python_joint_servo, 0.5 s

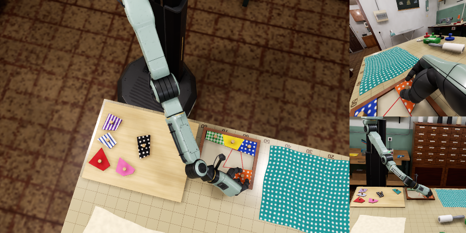R joints -49 46 31 56 -51 -18, 425 687 47, -60 40 -69, 56 83 0, 18, tips 20 29 149, 21 79 150, 8 52 87, -13 48 77. Torso joints 721. Camera 655 457 1411, -24 -11 -96, -45 90 1
arm.servo_j([-0.851, 0.811, 0.542, 0.986, -0.890, -0.317])
arm.gripper.move(0.018)
arm.move_thumb(0.020, 0.029, 0.149)
arm.move_index(0.021, 0.079, 0.150)
arm.move_middle(0.008, 0.052, 0.087)
arm.move_ring(-0.013, 0.048, 0.077)
torso.move(0.721)

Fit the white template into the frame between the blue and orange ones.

arm.servo_j([-0.798, 0.617, 0.995, 0.846, -1.050, -0.065])
arm.gripper.move(0.017)
arm.move_thumb(0.020, 0.031, 0.149)
arm.move_index(0.020, 0.082, 0.150)
arm.move_middle(0.008, 0.052, 0.089)
arm.move_ring(-0.013, 0.048, 0.080)
